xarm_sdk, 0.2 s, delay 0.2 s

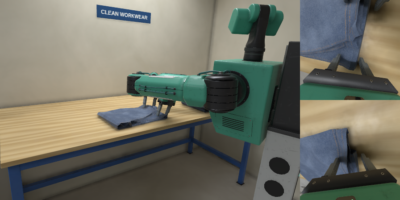R 704 -152 830, -9 30 -95, -25 -93 -27, 70. L 553 -107 825, 21 16 -97, -25 -94 -21, 60. Base. Camera -193 924 1248, 62 -75 -25, -76 -65 5
right.set_servo_cartesian([703.8, -151.8, 829.8, -164.2, 8.9, -12.4])
right.set_gripper_position(541)
left.set_servo_cartesian([552.6, -106.6, 825.2, -167.7, -9.0, -16.8])
left.set_gripper_position(461)
base.move(0.0, 0.0, 0.0)

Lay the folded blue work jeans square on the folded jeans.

right.set_servo_cartesian([703.4, -150.0, 822.6, -164.1, 8.8, -12.3])
left.set_servo_cartesian([554.0, -105.7, 818.7, -167.7, -9.0, -16.8])
base.move(-0.1, 0.0, 0.0)
